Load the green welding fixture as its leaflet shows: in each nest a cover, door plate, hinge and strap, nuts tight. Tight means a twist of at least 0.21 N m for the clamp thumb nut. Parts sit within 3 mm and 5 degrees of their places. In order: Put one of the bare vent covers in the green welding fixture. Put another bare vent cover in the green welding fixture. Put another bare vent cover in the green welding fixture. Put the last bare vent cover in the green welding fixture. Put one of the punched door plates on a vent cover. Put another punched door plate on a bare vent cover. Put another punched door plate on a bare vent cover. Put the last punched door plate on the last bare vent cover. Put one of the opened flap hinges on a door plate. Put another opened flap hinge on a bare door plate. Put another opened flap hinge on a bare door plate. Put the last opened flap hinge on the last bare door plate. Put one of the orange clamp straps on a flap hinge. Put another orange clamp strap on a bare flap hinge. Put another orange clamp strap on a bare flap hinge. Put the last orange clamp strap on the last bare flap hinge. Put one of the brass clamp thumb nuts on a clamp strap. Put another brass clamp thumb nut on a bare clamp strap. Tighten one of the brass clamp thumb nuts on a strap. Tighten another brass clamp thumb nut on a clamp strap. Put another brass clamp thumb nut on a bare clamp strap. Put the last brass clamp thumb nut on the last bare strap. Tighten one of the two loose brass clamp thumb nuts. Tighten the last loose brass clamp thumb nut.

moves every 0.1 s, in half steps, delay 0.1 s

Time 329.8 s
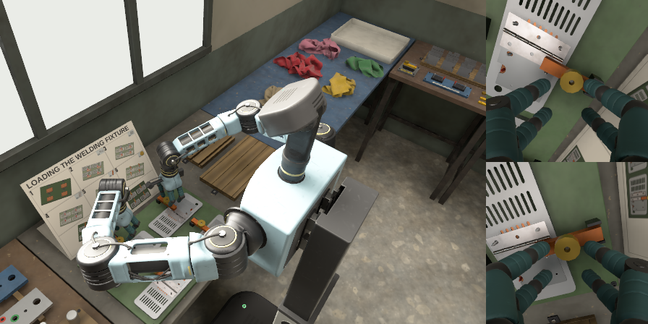C544 R459776476501600500430500572035t518474631i519526631m481525631r481475631e526698505 L425772430500600500400500501034t519525631i519475631m481475631r481525631e441695359

R482502509500342500500 L480498486500336502500
R487500506500386500500 L485500481500336500500e501502494
R491500503500434500500 L489498480500346500500e502502490
L494498485500388500500
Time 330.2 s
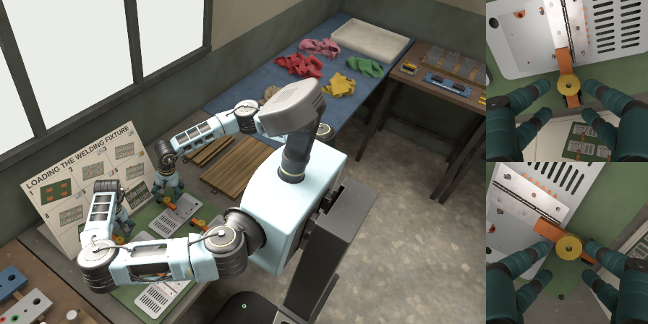C544 R456776477501600500400501497035t518474631i519526631m481525631r481475631e524697504 L421772429500600500434500425034t519525631i519475631m481475631r481525631e442696357

L497498491500434500500
L501498496
hold
hold
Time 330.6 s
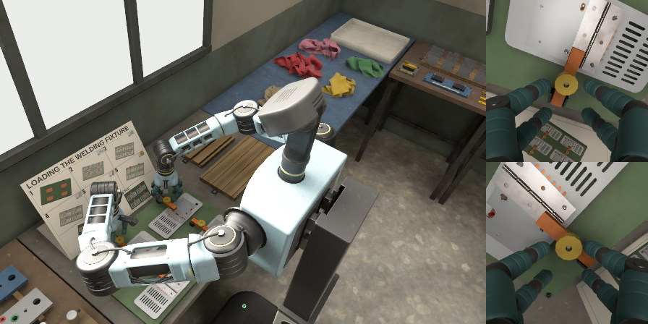C544 R456776478501600500401501485035t518474631i519526631m481525631r481475631e524697503 L420772427500600500477500403034t519525631i519475631m481475631r481525631e442696356

hold
R502498498 L500506500
R501498496498500502500 L498516502
L495524503
